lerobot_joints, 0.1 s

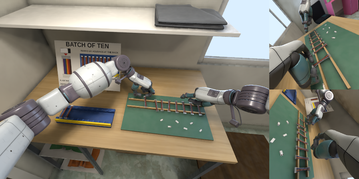R joints 119 79 -122 121 40 -19 13, 639 -336 88, 41 -10 -91, 57 80 17, 0, tips 44 96 117, 40 136 149, 7 50 81. L joints 80 24 -63 80 90 -68 -53, 729 -54 34, -1 -7 -100, 10 99 -7, 9, tips 24 -37 133, 26 -79 135, 9 -54 93. Torso joints 469. Base. Head 0 46. Camera 202 0 631, 70 0 -72, 0 -100 0
{"right_j1.pos": 119.0, "right_j2.pos": 78.8, "right_j3.pos": -122.1, "right_j4.pos": 120.7, "right_j5.pos": 40.5, "right_j6.pos": -18.8, "right_j7.pos": 13.1, "right_grip.pos": 0, "right_thumb_x.pos": 43.9, "right_thumb_y.pos": 95.9, "right_thumb_z.pos": 117.2, "right_index_x.pos": 40.5, "right_index_y.pos": 136.2, "right_index_z.pos": 149.4, "right_middle_x.pos": 7.4, "right_middle_y.pos": 49.8, "right_middle_z.pos": 80.6, "left_j1.pos": 79.8, "left_j2.pos": 24.2, "left_j3.pos": -63.3, "left_j4.pos": 80.3, "left_j5.pos": 89.7, "left_j6.pos": -67.9, "left_j7.pos": -53.4, "left_grip.pos": 8, "left_thumb_x.pos": 24.0, "left_thumb_y.pos": -36.8, "left_thumb_z.pos": 133.1, "left_index_x.pos": 26.1, "left_index_y.pos": -79.0, "left_index_z.pos": 134.9, "left_middle_x.pos": 8.7, "left_middle_y.pos": -54.2, "left_middle_z.pos": 92.8, "t1.pos": 469.3, "forward.pos": 0.0, "left.pos": 0.0, "turn_left.pos": 0.0, "pan.pos": -0.1, "tilt.pos": 45.7}

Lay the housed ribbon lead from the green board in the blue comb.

{"right_j1.pos": 119.0, "right_j2.pos": 78.7, "right_j3.pos": -122.2, "right_j4.pos": 120.7, "right_j5.pos": 40.6, "right_j6.pos": -18.8, "right_j7.pos": 13.0, "right_grip.pos": 0, "right_thumb_x.pos": 43.9, "right_thumb_y.pos": 96.0, "right_thumb_z.pos": 117.2, "right_index_x.pos": 40.5, "right_index_y.pos": 136.1, "right_index_z.pos": 149.5, "right_middle_x.pos": 7.4, "right_middle_y.pos": 49.8, "right_middle_z.pos": 80.5, "left_j1.pos": 80.6, "left_j2.pos": 21.8, "left_j3.pos": -63.0, "left_j4.pos": 75.2, "left_j5.pos": 92.2, "left_j6.pos": -70.8, "left_j7.pos": -50.3, "left_grip.pos": 8, "left_thumb_x.pos": 24.1, "left_thumb_y.pos": -36.9, "left_thumb_z.pos": 133.1, "left_index_x.pos": 26.0, "left_index_y.pos": -79.1, "left_index_z.pos": 135.3, "left_middle_x.pos": 8.7, "left_middle_y.pos": -54.2, "left_middle_z.pos": 92.2, "t1.pos": 469.3, "forward.pos": 0.1, "left.pos": 0.1, "turn_left.pos": 0.0, "pan.pos": 0.0, "tilt.pos": 45.7}
